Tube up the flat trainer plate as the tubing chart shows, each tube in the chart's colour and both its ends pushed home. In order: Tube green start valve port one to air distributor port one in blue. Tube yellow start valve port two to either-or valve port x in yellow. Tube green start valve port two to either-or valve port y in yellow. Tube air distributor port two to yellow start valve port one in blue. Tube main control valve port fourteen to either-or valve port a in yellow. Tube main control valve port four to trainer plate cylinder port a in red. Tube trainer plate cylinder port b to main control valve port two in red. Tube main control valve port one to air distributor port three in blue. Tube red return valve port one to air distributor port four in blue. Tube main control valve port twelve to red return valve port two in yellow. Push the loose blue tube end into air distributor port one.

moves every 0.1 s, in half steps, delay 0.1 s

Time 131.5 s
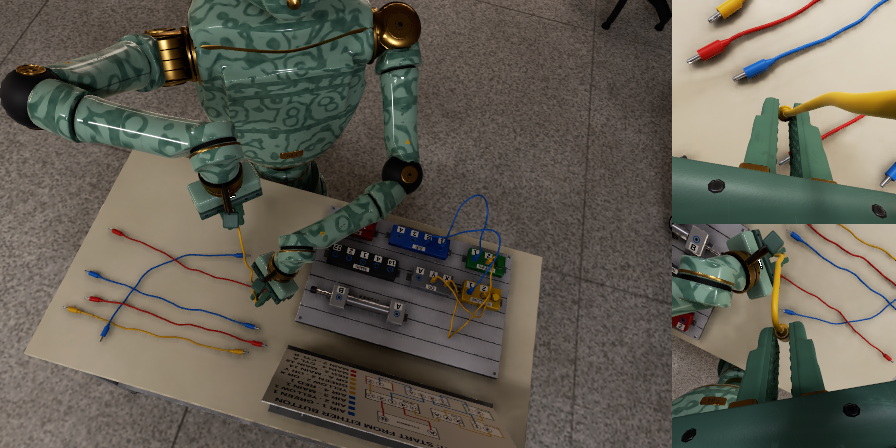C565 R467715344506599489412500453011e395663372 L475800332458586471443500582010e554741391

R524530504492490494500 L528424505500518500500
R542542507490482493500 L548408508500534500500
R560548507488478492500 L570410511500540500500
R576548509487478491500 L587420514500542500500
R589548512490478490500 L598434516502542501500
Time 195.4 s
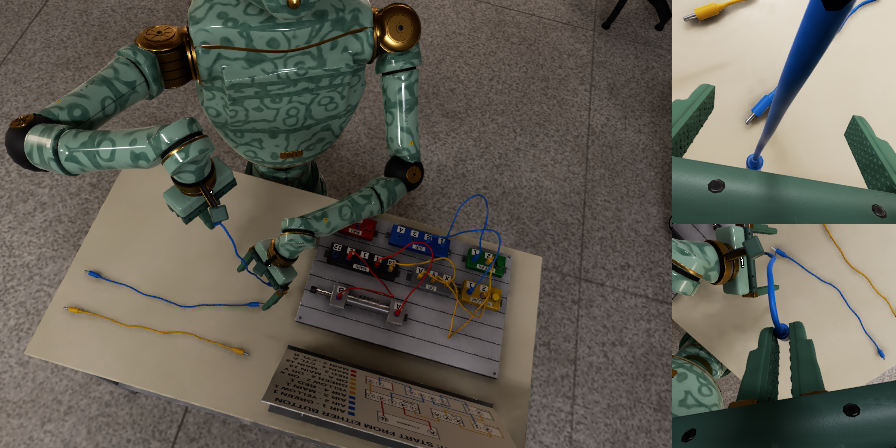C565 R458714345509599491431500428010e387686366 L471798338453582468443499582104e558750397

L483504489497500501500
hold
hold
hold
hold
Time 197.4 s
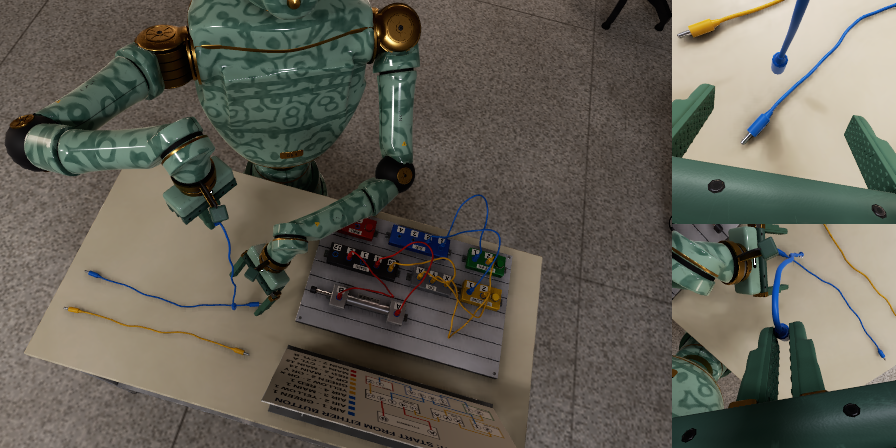C565 R458714345509599491431500428010e387686366 L468799336453581467443500582104e552749396

hold
hold
hold
hold
hold
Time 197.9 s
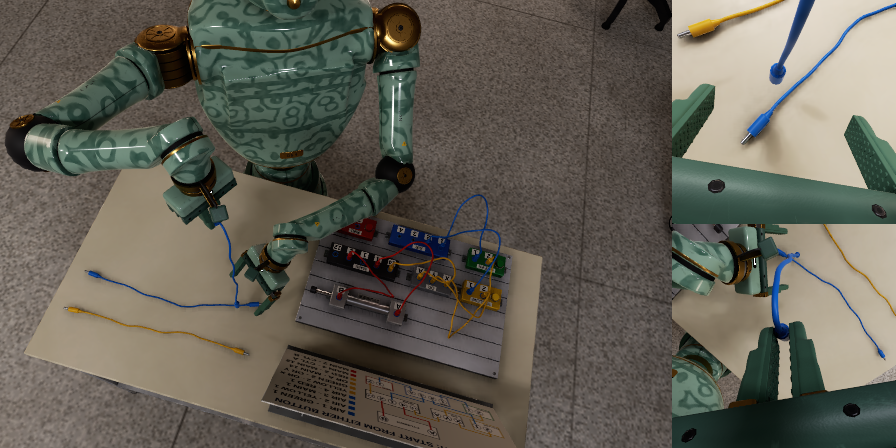C565 R458714345509599491431500428010e387686366 L468799336453581467443500582104e552749396

hold
hold
hold
hold
L491498489501500498484
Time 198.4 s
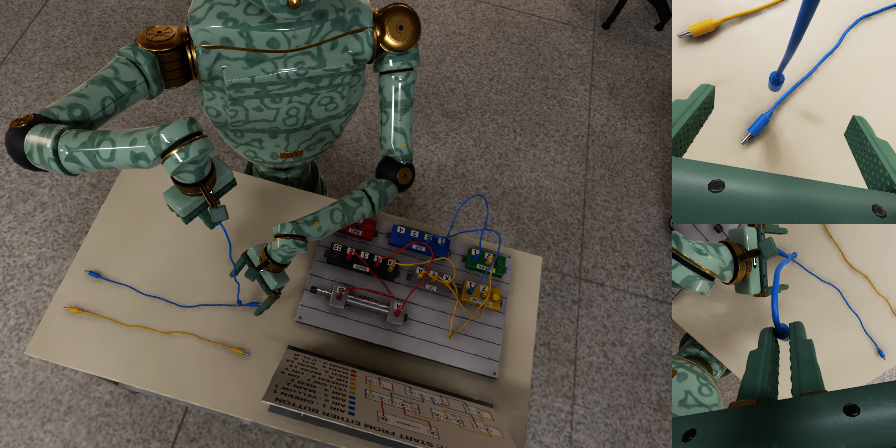C565 R458714345509599491431500428010e387686366 L468799336453581467443500582104e552749396

L478498475503500495500
L468500466505500493500
L463500462506500492461
L469498471503498492500
L480498484502498494500
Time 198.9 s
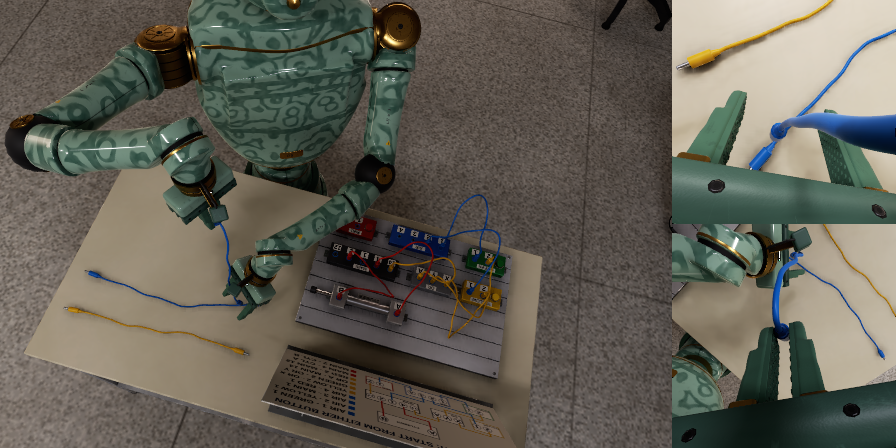C565 R458714345509599491430500428010e387686366 L461799328457585470443500582049e540744392

L490498493
hold
L500498500500500500500
hold
hold
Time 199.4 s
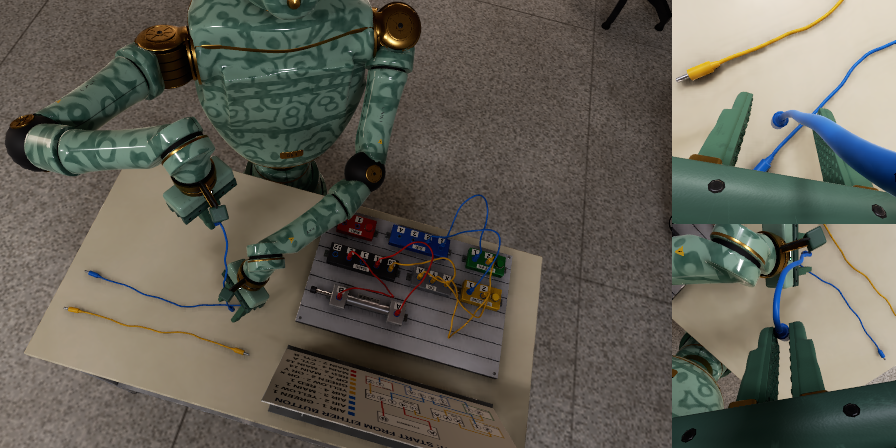C565 R458714345509599491431500428010e387686366 L459799326459586471442500582049e533741391

hold
hold
L502500501
hold
hold
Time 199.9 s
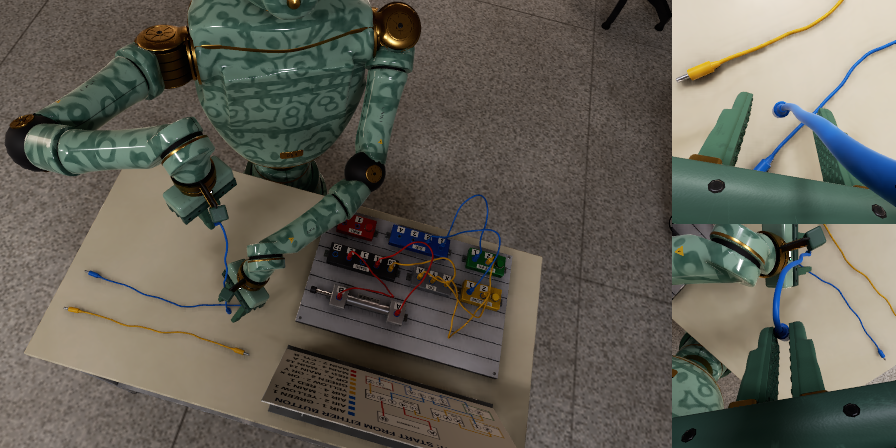C565 R458714345509599491430500428010e387686366 L459799326459586471442500582049e533742391

hold
hold
L495500494495500507482
L489498488492500512460
L494498491494500508460
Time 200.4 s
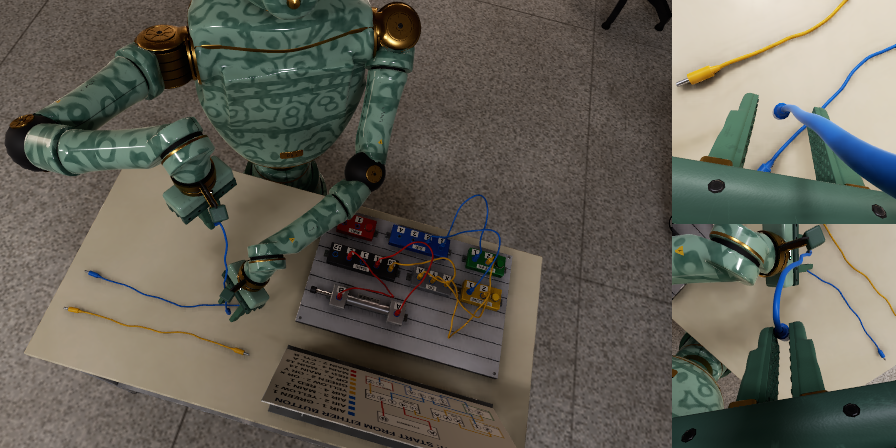C565 R458714345509599491430500428010e387686366 L458799325456584469442500582025e534742392

hold
hold
R502500501 L499494502
R503508502498500499500 L503472502
R508520503495498497500 L513446506500502500500
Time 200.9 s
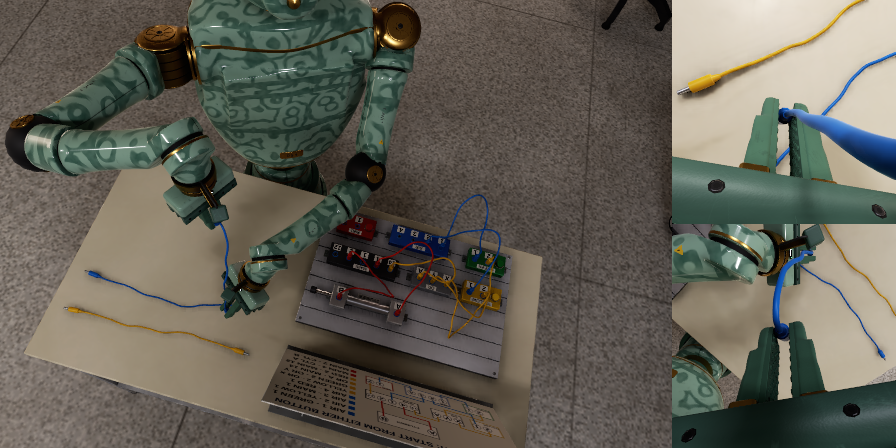C565 R458715345510599491430500428010e387687366 L458796324454583467442500581010e535742391

R521530505493492493500 L534426514500508500500
R536540508492486490500 L554414524500514500500
R551542511492484490500 L575416532500518500500
R561542513492484490500 L592428539502518501500
R568542515494484491500 L602440543502516501500
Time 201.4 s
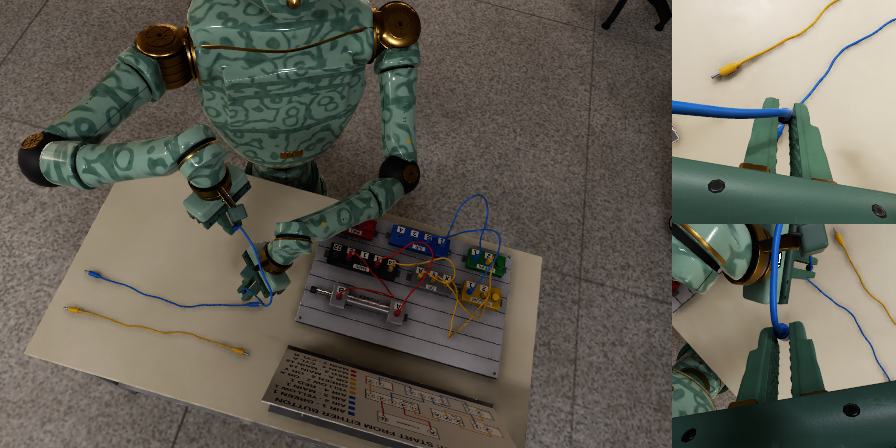C565 R467725346518597486438500421010e389695363 L472777330451582471451501587010e553739389

R570540514494484491500 L605452545502516501500
R571540513494486491500e550548476 L608462547502516501500
R573540514494488491500e554550478 L611468550502514501500
R575540515494488491500e556548482 L614476549503514499500
R576540516497488491500 L614482549501514498500
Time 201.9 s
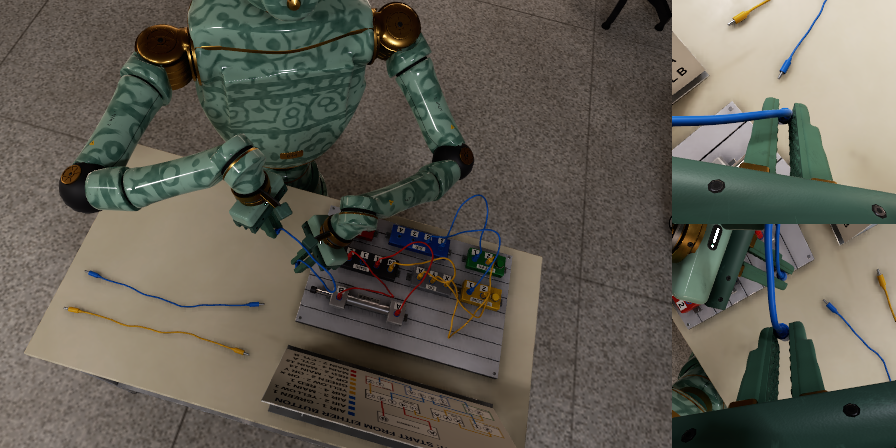C565 R487737350527595484450500413010e402706357 L501765344446581478462501593010e583736398

R576544516497488491500 L614490549500514500500
R576546516494488491500 L614494549502512501500
R577548514494488491500 L616502550502512501500
R576552513497488491500e556566510 L616508550502514501500
R575556515497486491500 L614516549503514499500
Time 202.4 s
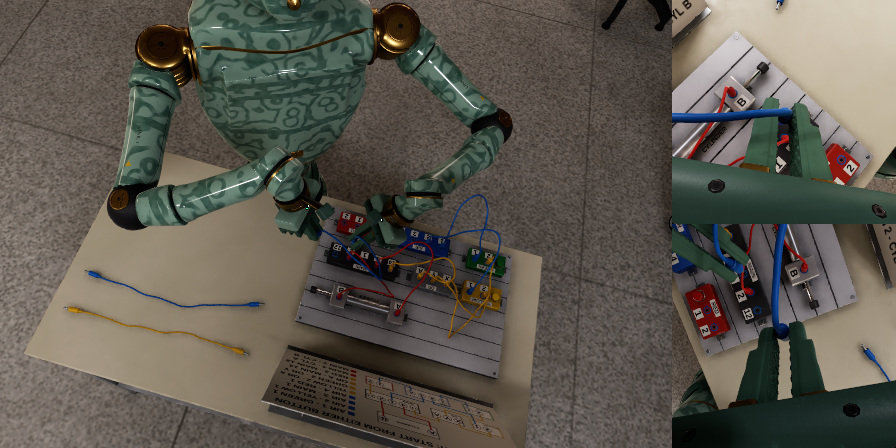C565 R511752355537592485462500408011e422724356 L536764360443581485475501597010e610731424

R575560515495486489500 L614522549501514498500
R573568514495486489500 L611532550500516500500
R570576511496488488500 L608544547502514501500
R565588511495492487500 L600562542502510501500
R556596510495496487500 L588572538
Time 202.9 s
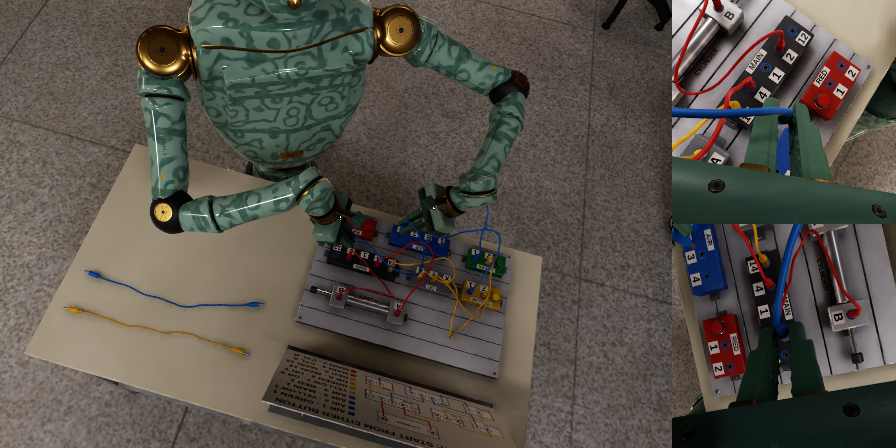C565 R529769359547588487473501404011e433738362 L563772372442581492486500599010e618726442

R540592508496500488500 L565576530
R525582505497500491500 L541572518
R511564502496500492500 L519558508
R503544499497500493500 L506540502
R498522499 L502520501498500499500
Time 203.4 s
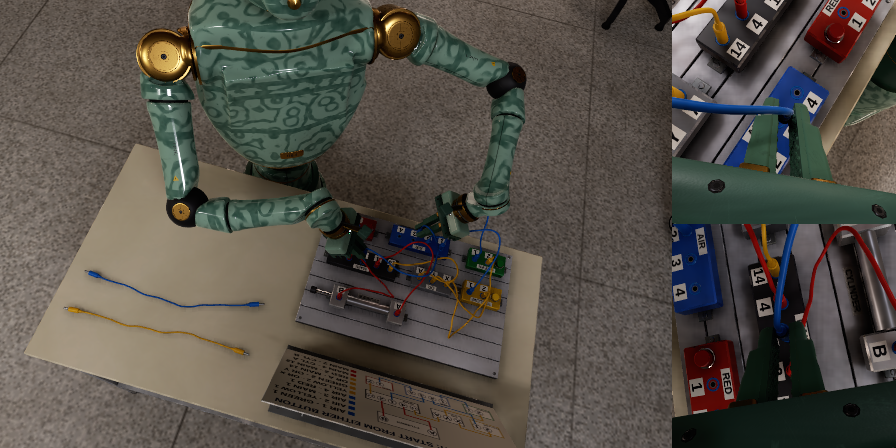C565 R538791360555582485474500403011e436753372 L575791378441581493488500599010e619729451

R497506501
hold
hold
hold
hold
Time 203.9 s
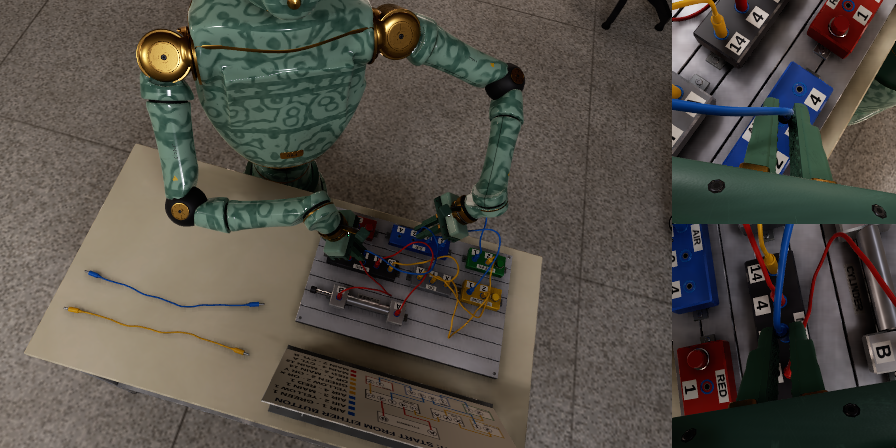C565 R538793360555582485474500403011e435755373 L575792378441581493488500599010e618730451

hold
L497500501
hold
hold
hold
R502502501
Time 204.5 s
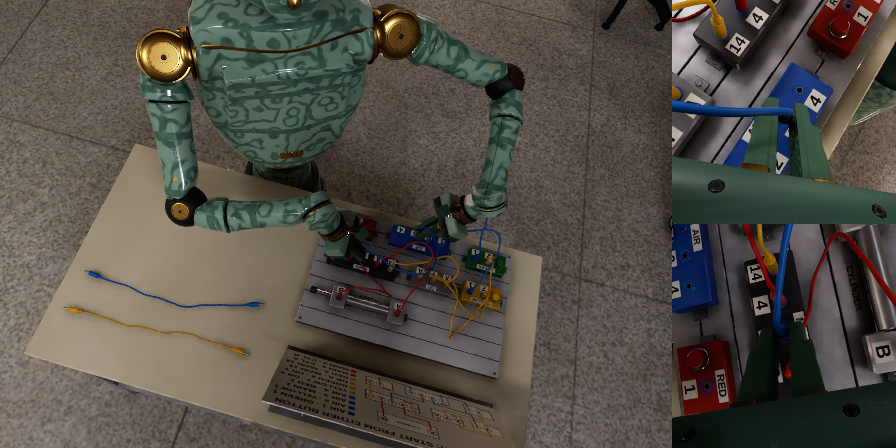C565 R538793360555582485474500403011e435755373 L575793378441581493488500599010e618730451

R503506502 L499502502
R505508503 L498504503
R505508503 L497504505501498498500
R506508502498500499500 L498504503
R505508503 L498504503
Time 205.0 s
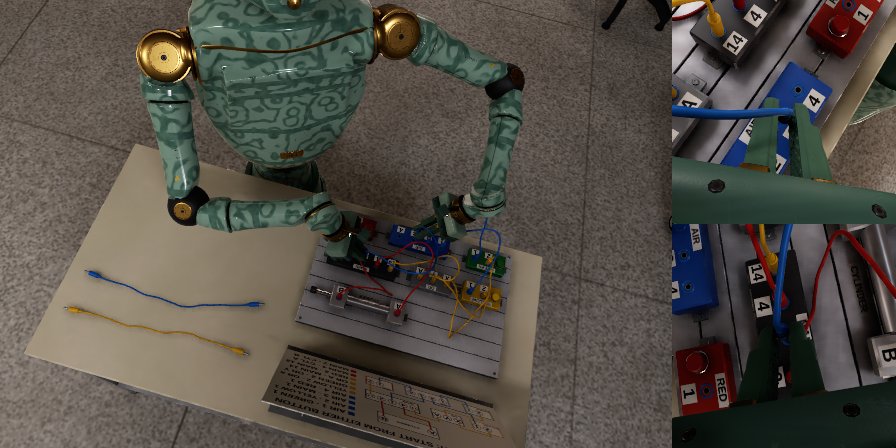C565 R539795361556582485475500403011e436756374 L575794379442581493487500599010e618730451

R502510501 L499508502
R500510500 L499510502
R500510500 L499510502
R500510500 L500510500
R499510502 L500510500
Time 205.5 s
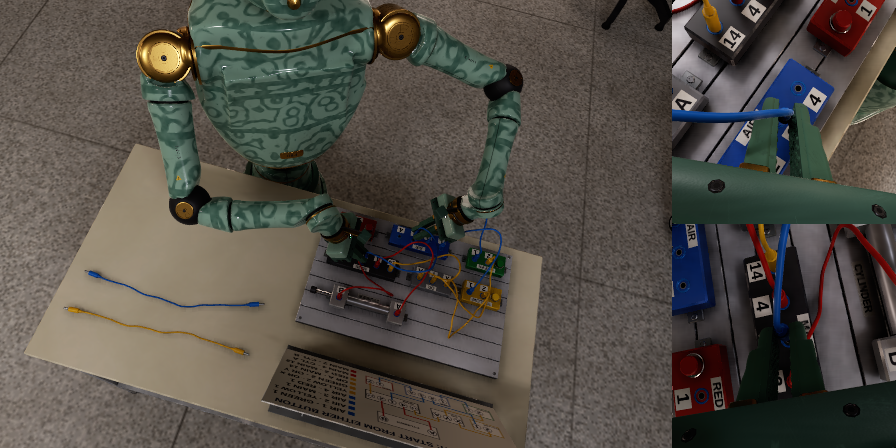C565 R539798361556582485475499403011e437757375 L575796379442581493487500599010e618731451

R499512502 L500510500
R499512502 L500510500
R499512502 L499510502
R499512502 L499510502
R498516499 L500510500
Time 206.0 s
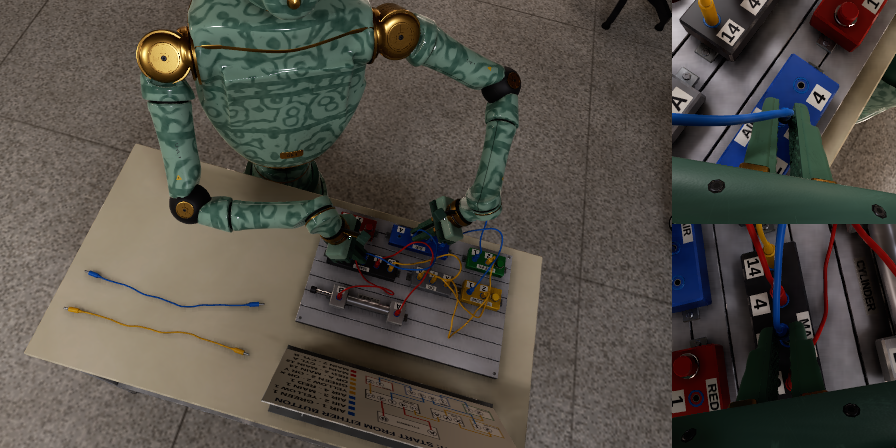C565 R539800361556581484475499403011e437757376 L575799379442581493487500599010e617732450

R500522500 L500514500
R500526500 L497516501
R500500500501500503500 L500498500
hold
R500500500502500501500
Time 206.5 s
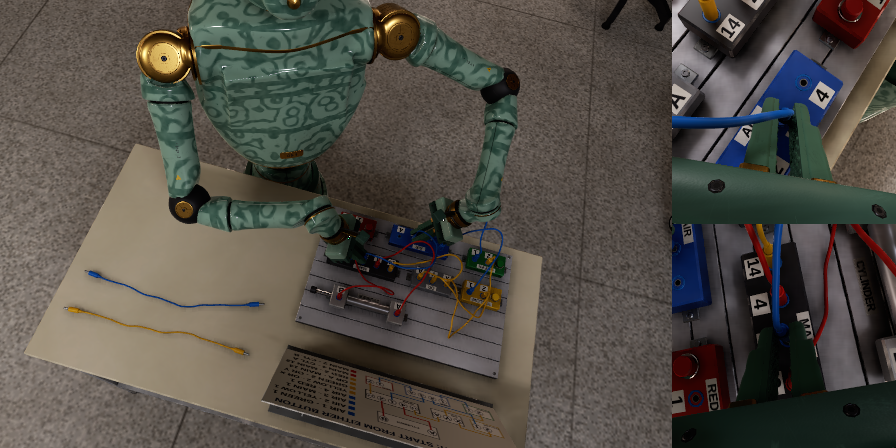C565 R540800361556581484474499403011e436758376 L575800379442581493487500599010e617733450

hold
hold
L500496500
R499502502 L497498501
R499508502 L497504501
R499510502501500503500 L497506501500500500500
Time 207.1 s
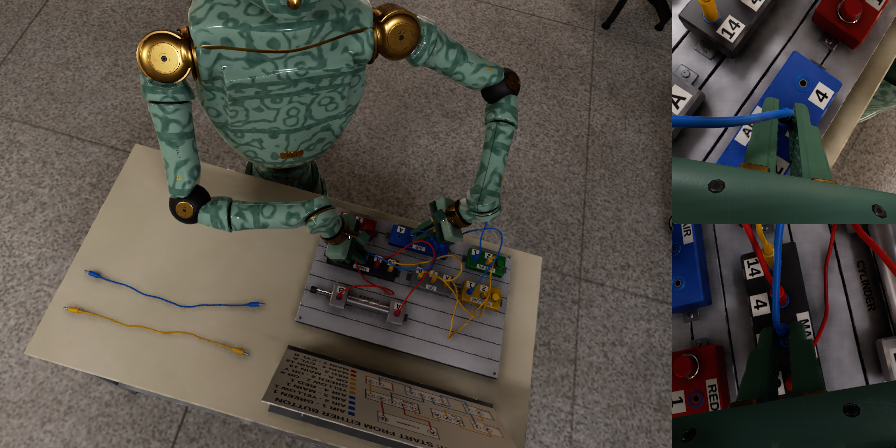C565 R539800361557581484474499403011e436758376 L575800379442581493487500599010e617733450

L497506501
hold
R499512502502500501500
hold
hold
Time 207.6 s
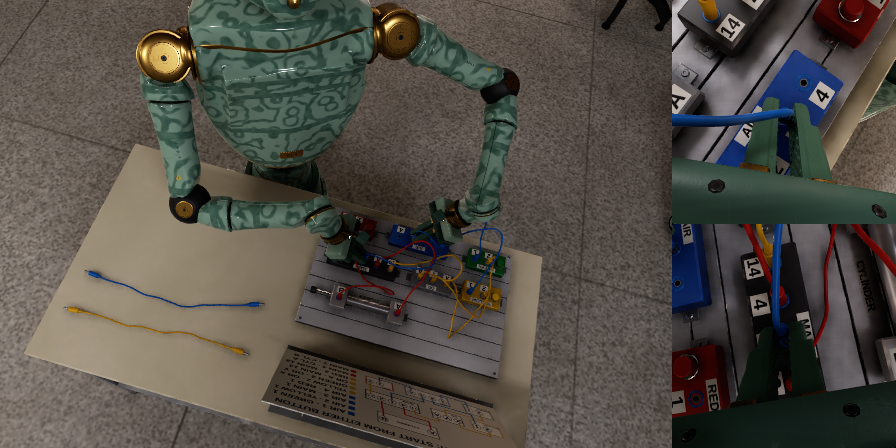C565 R539800361557581484474499403011e436758376 L575800379443582493487500599010e617733450

L497506501
L497510501
L497512501
L497516501
L497518501
L497520501
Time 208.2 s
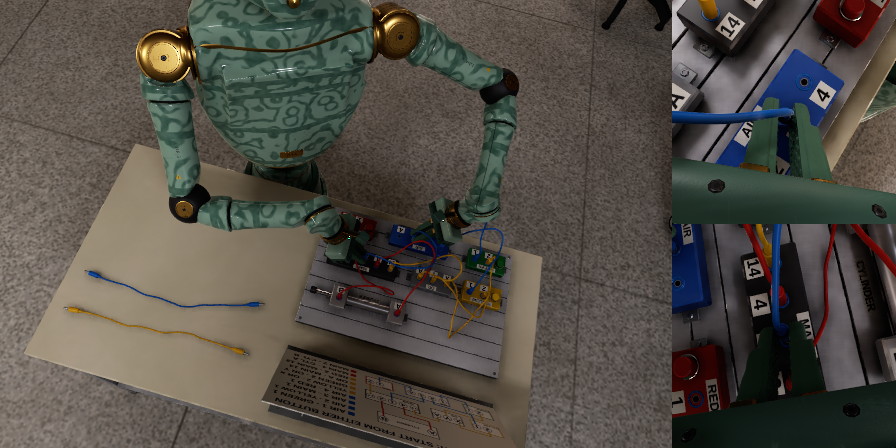C565 R539800361557581484474499403011e436758376 L575801379442581492487500599010e616734450

L497524501
L497522501
R501500498500500500500 L500500500
hold
hold
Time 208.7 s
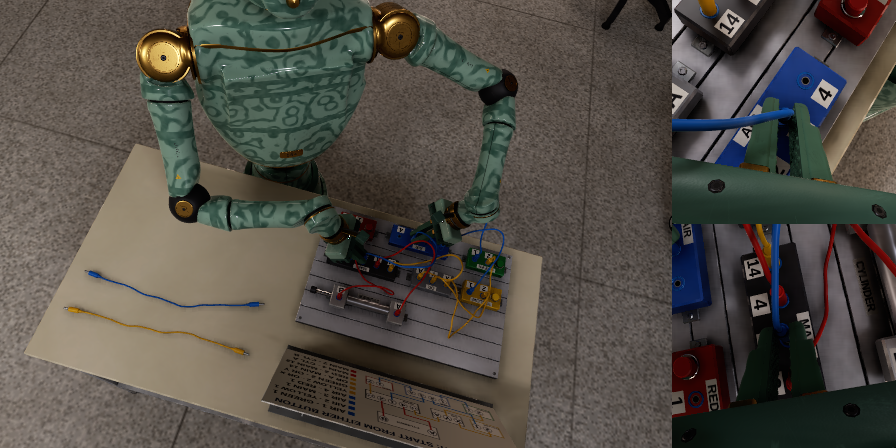C565 R539800361557581484474499403011e436758376 L575802379442581493487500599010e616734450

hold
hold
hold
L497506501
L497510501
hold
